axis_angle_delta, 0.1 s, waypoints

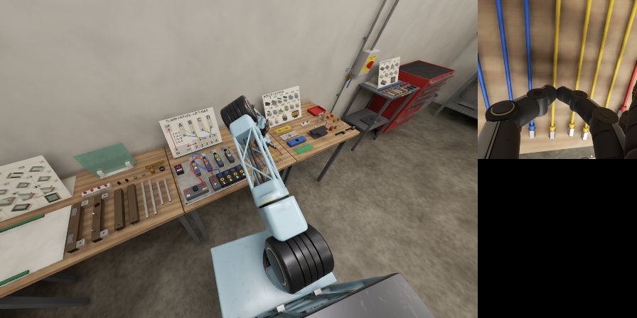R 818 -263 905, 3 -15 -99, 19 -97 15, 0, tips 0 -12 176, 30 113 167, 0 7 178, -30 110 169. Base. Head -17 49. Camera 15 180 1835, 63 -20 -75, -30 -96 0

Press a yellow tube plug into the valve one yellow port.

position: 0.0 0.0 -2.5; rotation: -0.15 -0.98 0.10 0.2; thumb: 0.0 0.2 -0.1; index: 0.0 0.3 -0.3; middle: 0.0 -0.4 -0.1; ring: 0.0 0.6 -0.5
base: 0.0 0.0 0.0
head: 0.1 0.0
